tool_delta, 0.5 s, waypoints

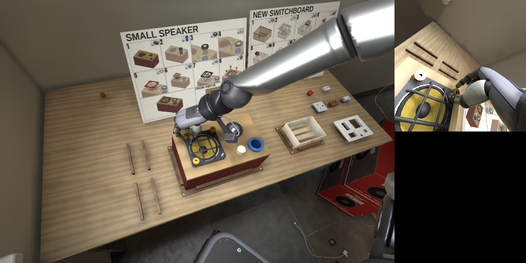R 13 485 278, 0 100 0, -100 0 1, 9, tips 14 24 104, 13 54 105, 6 37 53, -8 36 47. Base. Camera 630, 8 85 52, 100 -9 0

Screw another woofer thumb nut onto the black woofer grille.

R497499501500500358499t500501500i500501500m500500500r500499501 B500500500
